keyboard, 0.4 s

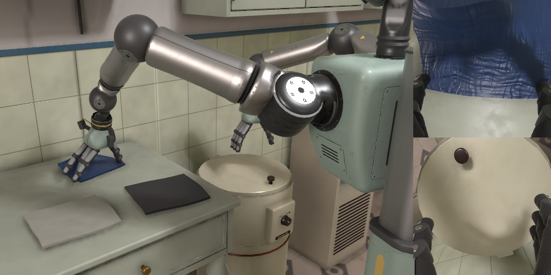R 175 543 1420, 0 100 0, -93 0 -37, 126, tips 0 -75 145, 23 74 147, 0 74 147, -23 74 147. L -333 526 1160, -17 98 13, 63 0 78, 126, tips 0 81 142, 23 -103 129, 0 -76 145, -23 -102 129. Camera 1393, 0 34 94, 100 0 0

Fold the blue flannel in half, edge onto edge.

L> x7 thumb 0 -4 2 middle 0 1 1
